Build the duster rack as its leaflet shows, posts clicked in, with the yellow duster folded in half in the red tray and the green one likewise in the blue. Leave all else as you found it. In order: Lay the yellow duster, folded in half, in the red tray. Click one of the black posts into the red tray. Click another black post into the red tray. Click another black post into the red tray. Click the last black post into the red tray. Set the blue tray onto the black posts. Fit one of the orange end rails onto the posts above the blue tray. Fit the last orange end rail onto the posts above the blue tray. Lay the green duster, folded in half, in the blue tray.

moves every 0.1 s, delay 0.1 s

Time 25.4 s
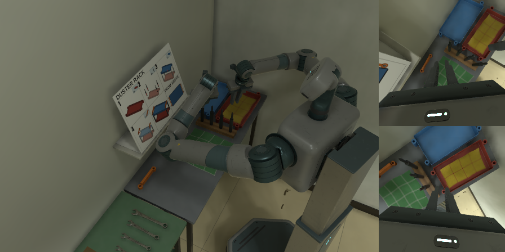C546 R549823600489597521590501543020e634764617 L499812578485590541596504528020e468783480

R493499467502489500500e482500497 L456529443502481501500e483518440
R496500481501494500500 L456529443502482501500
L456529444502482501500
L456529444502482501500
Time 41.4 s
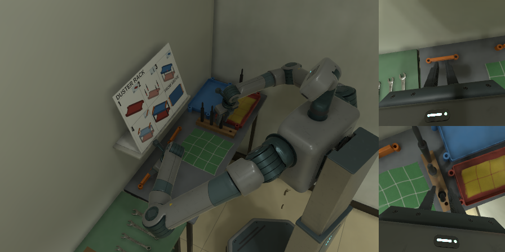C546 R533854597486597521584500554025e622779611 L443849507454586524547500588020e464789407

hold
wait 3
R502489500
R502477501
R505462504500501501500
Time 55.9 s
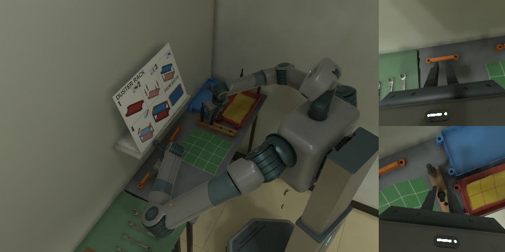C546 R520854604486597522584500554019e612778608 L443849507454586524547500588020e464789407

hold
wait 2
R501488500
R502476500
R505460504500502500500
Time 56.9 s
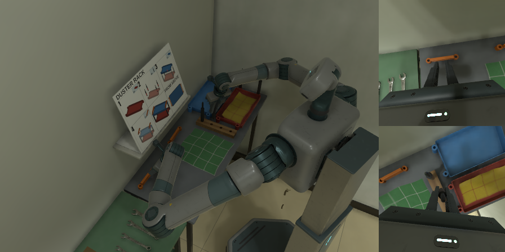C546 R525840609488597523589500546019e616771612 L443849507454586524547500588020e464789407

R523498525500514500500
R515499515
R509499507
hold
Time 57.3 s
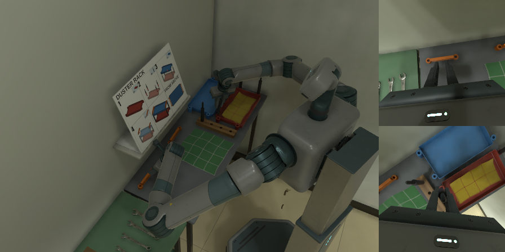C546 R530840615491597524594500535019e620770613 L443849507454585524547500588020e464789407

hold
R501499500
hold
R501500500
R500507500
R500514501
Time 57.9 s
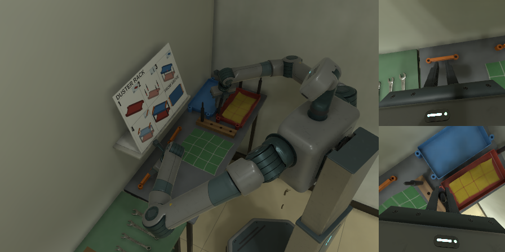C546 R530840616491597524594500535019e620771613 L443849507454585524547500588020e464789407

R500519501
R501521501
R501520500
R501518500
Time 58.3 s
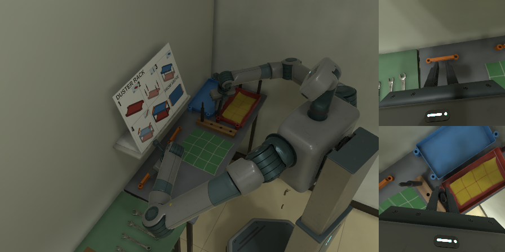C546 R530847616491597524594500535019e620774612 L443849507454586524547500588020e464789407

R501517500
R501517499
R501518499e497507497
R501518500
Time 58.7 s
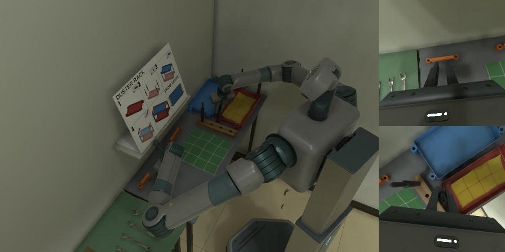C546 R530852616491597524594500535019e620777611 L443849507454585524547500588020e464789407

R501516500
R501515500
hold
hold
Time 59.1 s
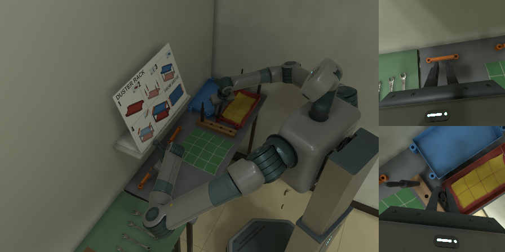C546 R530853616491596525594500534019e619777611 L444849507454585524547500588020e464789407

R501510500
R501504500
R501498500
R501494500
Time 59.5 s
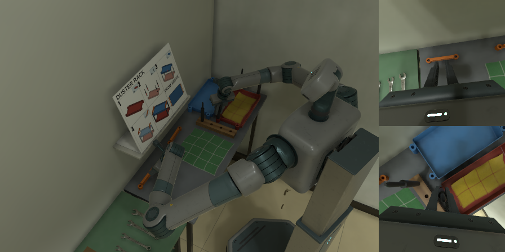C546 R530853616491596525594500534019e620777611 L443850507454586524547500588020e464789407

R501493500
hold
hold
hold
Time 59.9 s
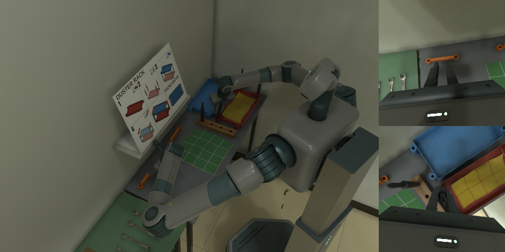C546 R530852616490597524594501535019e620777611 L443849507454586524547500588020e464789407

hold
hold
R501501500
R501504500
R502504500
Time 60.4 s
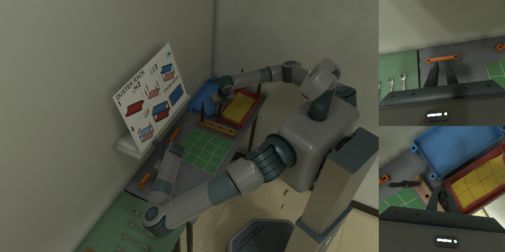C546 R530853616491597524594501535019e620777611 L443849507454586524547500588020e464789407

R502503500
hold
hold
hold
R502500500499500500521
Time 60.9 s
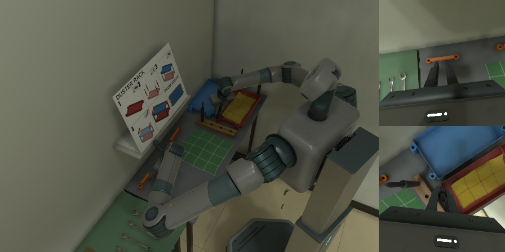C546 R530853616491596525594500535019e620778611 L443849507454586524547500588020e464789407

hold
hold
R501499499500500500500
R502497495
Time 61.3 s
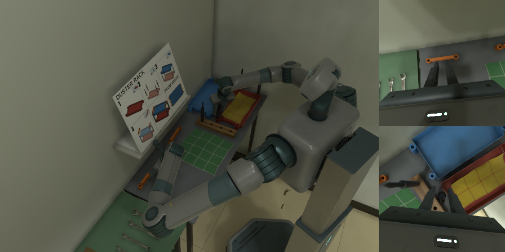C546 R530854616491597524594500535040e620778611 L443849507454586524547500588020e464789407

R503493486500499500500
R505487475500497500500
R506480463500495500500e499494502
R502472458500494500500e494490502
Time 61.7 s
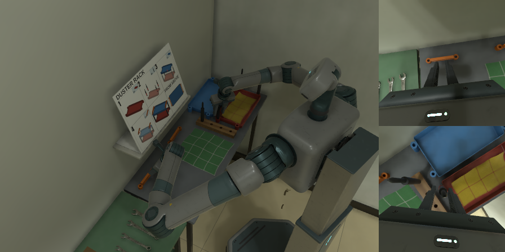C546 R531851611491597524593500536040e621777611 L443849507454586524547500588020e464789407

R494463458500493500500e485485501
R483456467500493500500e475481499
R473452478500493500500e468476498
R464452494500493500500
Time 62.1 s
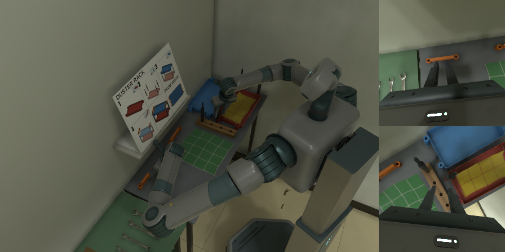C546 R528840599489596524590500543040e615771611 L443849507454585524547500588020e464789407

R459456509499493500500
R459464522499493500500
R462473531500493500500
R468481532500494500500
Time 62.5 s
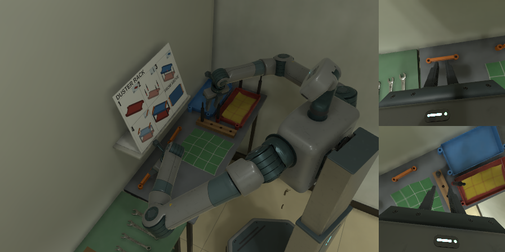C546 R515827602487597522587500550040e605764610 L443849507454586524547500588020e464789407

R476488527
R484492519500497501500
hold
hold
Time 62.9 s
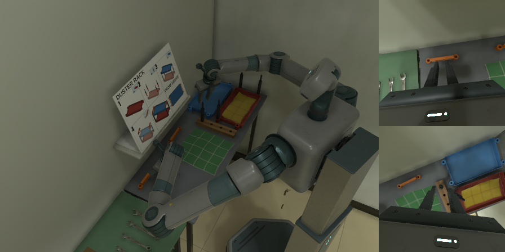C546 R507823610487597521584500554040e601761609 L443849507454586524547500588020e464789407

hold
hold
R501499500
hold
R502506500
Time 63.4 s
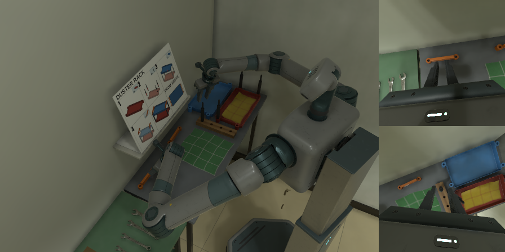C546 R507823611486597521584500554040e601761609 L443849507454586524547500588020e464789407

R502517500
R503534500e499516496
R503550500
R502559500
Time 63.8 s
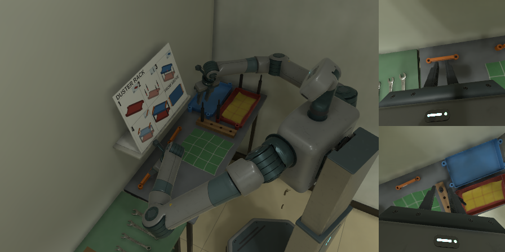C546 R507832611486597521584500554040e601765608 L443849507454585524547500588020e464789407

R502560499
R501553500
R502542499
R502529500
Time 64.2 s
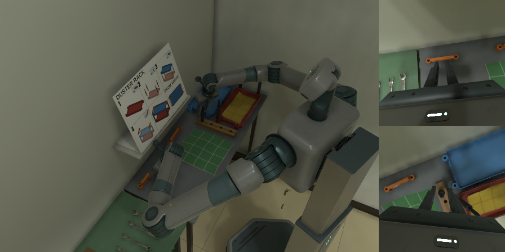C546 R507849611486597521584500554040e601775605 L443849507454586524547500588020e464789407

R502516500
hold
hold
hold
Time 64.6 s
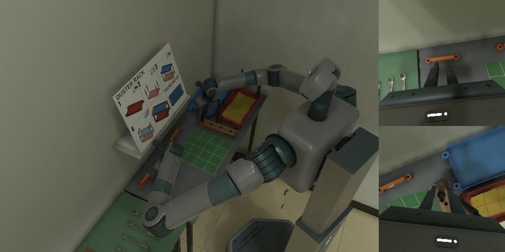C546 R507854611486597521584500554040e601777604 L443849507454586524547500588020e464789407

hold
R501499499500500500460
hold
hold
R502499500
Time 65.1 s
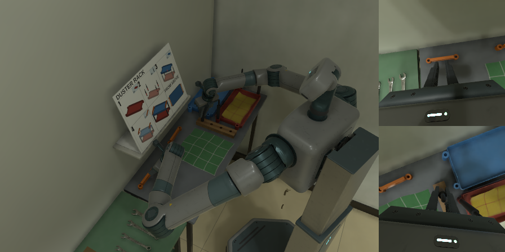C546 R507854611486597521584500554019e601777604 L443849507454586524547500588020e464789407

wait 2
R502488500e497492502
R502476499e498486504
R506460497500501500500e502480508
R514454493500502500500e508479511
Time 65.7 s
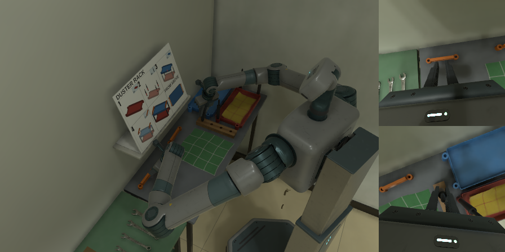C546 R507848611486597522584500554019e601774605 L443849507454586524547500588020e464789407

R531462485500504500500e521486514
R548476477500506500500e533493516
R562490474500508499500
R570498475499509499500
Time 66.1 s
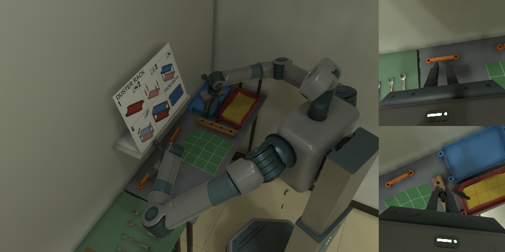C546 R519839605487596523587500549019e611770610 L443850507454586524547500588020e464789407

R573501482499509499500
R574502488499509499500
R573501493499509499500
R568502496499508499500e555500508
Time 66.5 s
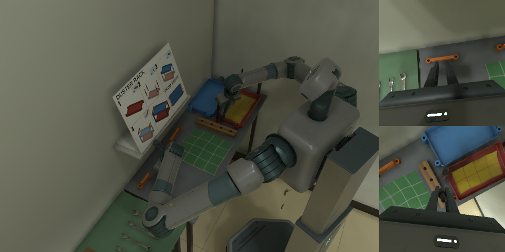C546 R541839600489597524591500541019e629773614 L443849507454585524547500588020e464789407

R557501498500507499500
R543502499500505499500
R526501499
R513500499
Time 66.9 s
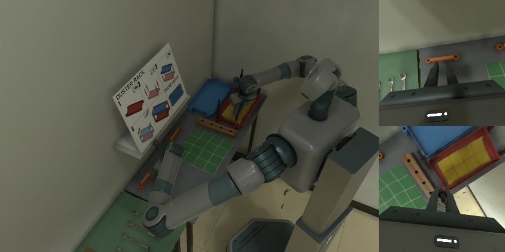C546 R557840600491597524594500535019e641772616 L443849507454585524547500588020e464789407

hold
hold
hold
R500507501
R499514502
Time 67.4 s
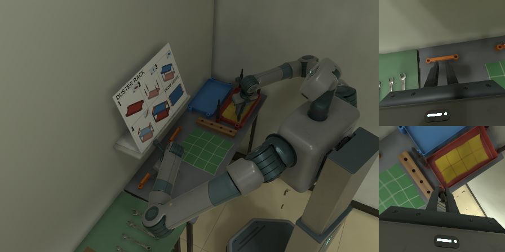C546 R558840600492597524594499534019e642772616 L443849507454586524547500588020e464789407

R498520502
R498520501500500501500
R499519500
R501517500
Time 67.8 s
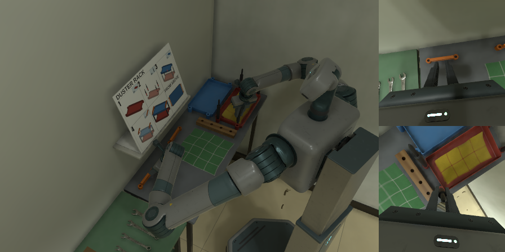C546 R557846601492597524594500534019e642776615 L443849508454586524547500588020e464789407

R501517499
R501518499
R501518499
R501518499
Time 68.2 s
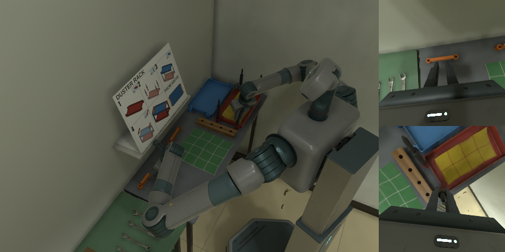C546 R557851601491597524594500534019e642779614 L443849507454585524547500588020e464789407

R501516500
R501515500e499504498
R501515500
R502514500
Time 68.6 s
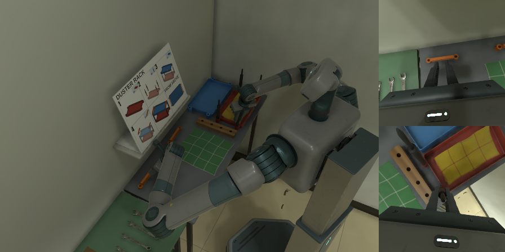C546 R557853601491597525594500534019e642779613 L444849507454585524547500588020e464789407

R502509500
R502503500
R502498500
R502494500
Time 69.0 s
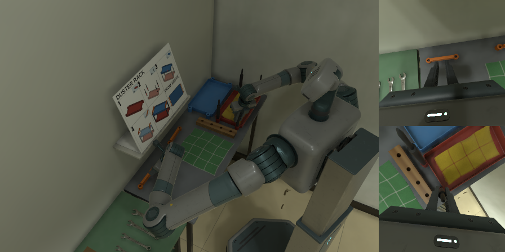C546 R557853601491597524594500535019e642779613 L443850507454586524547500588020e464789407

R501493500
hold
hold
hold
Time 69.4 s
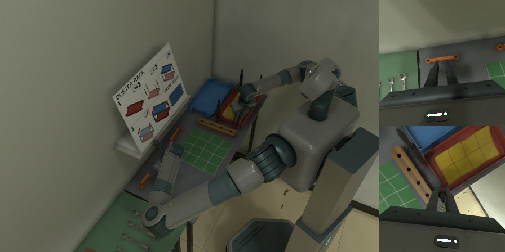C546 R557852601491597523594500535019e643778614 L443849508454586524547500588020e464789407

hold
hold
R501501499
R501504499
hold
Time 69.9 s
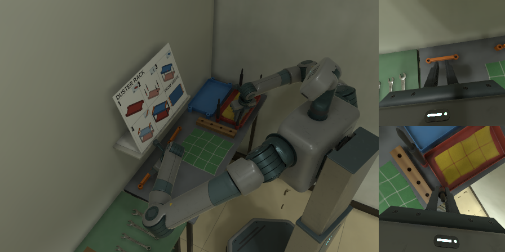C546 R557853601491597524594500535019e643779614 L443849507454585524547500588020e464789407

hold
hold
hold
R501499500500500500521
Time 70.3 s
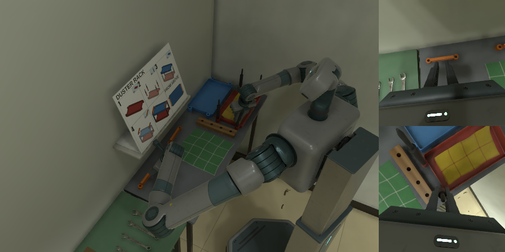C546 R557853601491597524594500535019e642779613 L443849507454585524547500588020e464789407

hold
hold
hold
R500500504499502500500
R498500511498505500500
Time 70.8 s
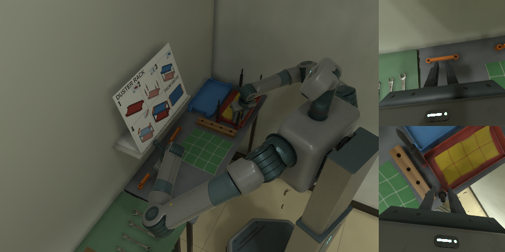C546 R557853601491597524594500534040e642779613 L443849507454585524547500588020e464789407

R495500522497510500500
R492500533495515500500
R490501542494519501500
R488500548493521501500e488496501
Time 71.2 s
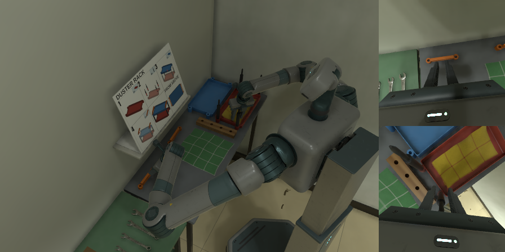C546 R555854608494598521597501524040e641779614 L443849507454585524547500588020e464789407

R488501550493522501500e485495501
R487500551493522501500
R487500551494523501500
R486499552494523501500
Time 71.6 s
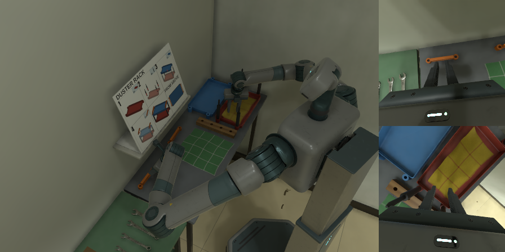C546 R551854624498599514600502500040e636777614 L443849508454585524547500588020e464789407

R486500551494523501500
R486500552493523501500
R486501550494522501500
R487500547494521501500
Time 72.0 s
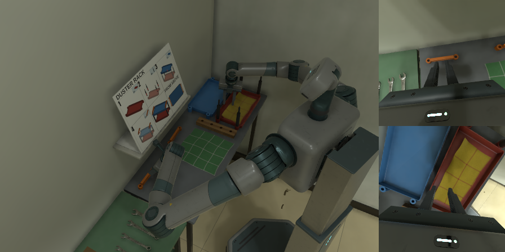C546 R546855640500600506597501474040e625777612 L443849507454585524547500588020e464789407

R489500540495518501500
R492499531496514501500
R495499521498509500500
R498499511500505500500
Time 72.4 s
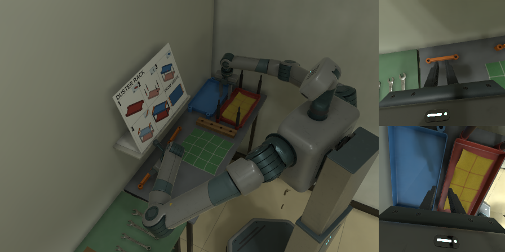C546 R542855653500600500590500456040e614775610 L443849507454586524547500588020e464789407

R500499504
hold
hold
hold
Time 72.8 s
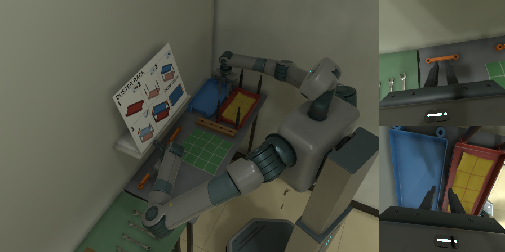C546 R541855655500600500588500453040e613774610 L443849507454585524547500588020e464789407

R501510500500500500475
R501520500
R501528500
R501530500
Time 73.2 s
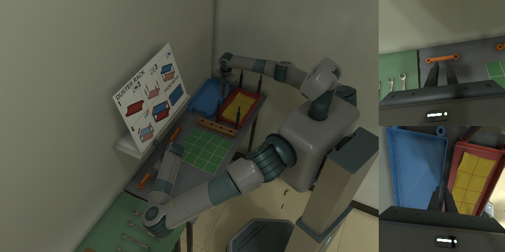C546 R541860655500600499588499453015e610777608 L443849507454585524547500588020e464789407

R501527500
R501524499
R502519498
R502510499
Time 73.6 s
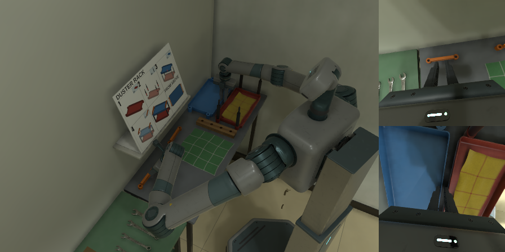C546 R541868655500600500588499453015e607780605 L443849507454585524547500588020e464789407

hold
hold
hold
hold
R502499499500500500485
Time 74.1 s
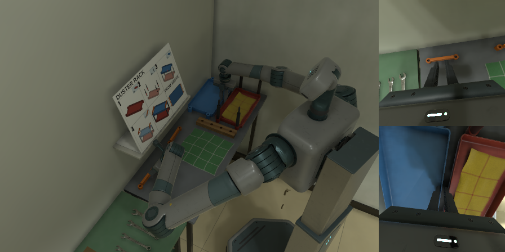C546 R541869655500600500588500453015e607780605 L443849507454585524547500588020e464789407

hold
hold
hold
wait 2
R502489499e500493503
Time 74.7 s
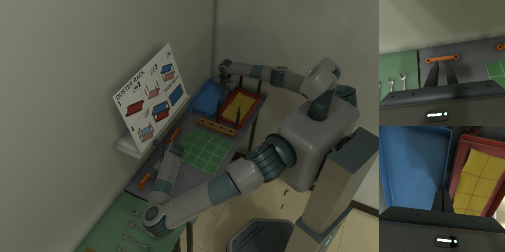C546 R541869655500600500588500453002e607781605 L443849507454585524547500588020e464789407

R502479499e503487507
R501463500e509482510
R500452499e512480511
R501443499e513478512
